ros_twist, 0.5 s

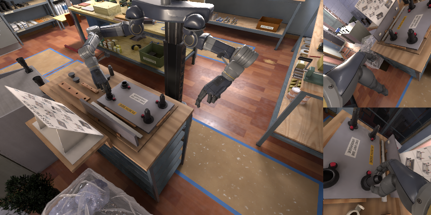R 524 -171 960, -1 0 -100, 47 88 0, 39, tips 14 19 124, 22 73 125, 3 73 125, -10 42 57, -22 41 52. L 450 440 1068, 0 0 -100, -79 62 0, 96, tips 15 12 123, 23 -106 124, 6 -106 125, -10 -40 66, -22 -39 60. Base. Camera 1001 509 1605, -57 -34 -75, -48 88 -4

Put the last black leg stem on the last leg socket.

right_twist: {linear: {x: -0.047, y: -0.039, z: 0.097}, angular: {x: 0.01, y: 0.00, z: 0.20}}
right_gripper: {position: 0.045}
right_thumb: {thumb_x: 0.002, thumb_y: -0.003, thumb_z: 0.000}
right_index: {index_x: 0.000, index_y: 0.000, index_z: 0.000}
right_middle: {middle_x: 0.003, middle_y: 0.002, middle_z: 0.000}
right_ring: {ring_x: 0.000, ring_y: -0.002, ring_z: 0.010}
right_little: {little_x: 0.001, little_y: -0.001, little_z: 0.007}
left_twist: {linear: {x: 0.000, y: 0.000, z: 0.000}, angular: {x: 0.00, y: 0.00, z: 0.00}}
left_gripper: {position: 0.096}
left_thumb: {thumb_x: 0.000, thumb_y: 0.000, thumb_z: 0.000}
left_index: {index_x: 0.000, index_y: 0.000, index_z: 0.000}
left_middle: {middle_x: 0.000, middle_y: 0.000, middle_z: 0.000}
left_ring: {ring_x: 0.000, ring_y: 0.000, ring_z: 0.000}
left_little: {little_x: 0.000, little_y: 0.000, little_z: 0.000}
cmd_vel: {linear: {x: 0.000, y: 0.000}, angular: {z: 0.000}}
